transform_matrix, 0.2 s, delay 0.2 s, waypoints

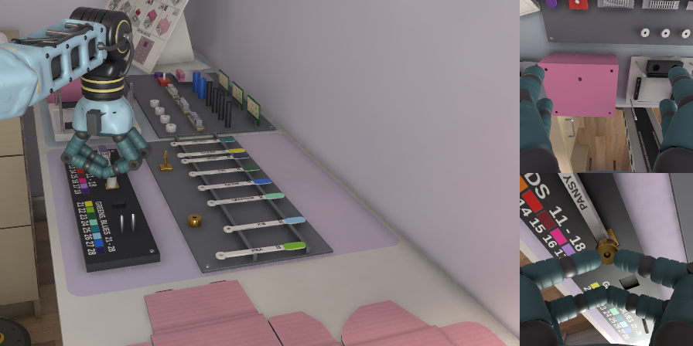R 359 -239 814, 1 0 -100, 89 -46 1, 9, tips 19 -12 109, 19 13 109, -19 5 107, -19 -5 106. L 498 247 1023, 0 0 -100, 0 -100 0, 112, tips 19 66 131, 19 -66 131, -19 -66 131, -19 66 131. Base. Camera 243 -1046 1216, 38 82 -43, 92 -38 8
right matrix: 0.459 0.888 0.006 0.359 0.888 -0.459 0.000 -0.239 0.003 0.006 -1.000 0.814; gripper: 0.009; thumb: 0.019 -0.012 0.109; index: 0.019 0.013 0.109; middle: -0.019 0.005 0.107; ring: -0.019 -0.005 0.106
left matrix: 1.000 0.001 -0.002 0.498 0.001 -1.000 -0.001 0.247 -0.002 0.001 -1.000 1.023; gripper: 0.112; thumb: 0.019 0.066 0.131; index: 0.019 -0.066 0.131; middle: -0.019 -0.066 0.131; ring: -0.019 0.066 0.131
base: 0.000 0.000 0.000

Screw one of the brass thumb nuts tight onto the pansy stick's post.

right matrix: 0.588 0.809 0.005 0.356 0.809 -0.588 -0.001 -0.237 0.002 0.005 -1.000 0.812; gripper: 0.000; thumb: 0.019 -0.001 0.101; index: 0.019 -0.004 0.096; middle: -0.019 -0.005 0.098; ring: -0.019 0.004 0.099
left matrix: 1.000 0.000 -0.001 0.498 0.000 -1.000 0.000 0.247 -0.001 0.000 -1.000 1.023
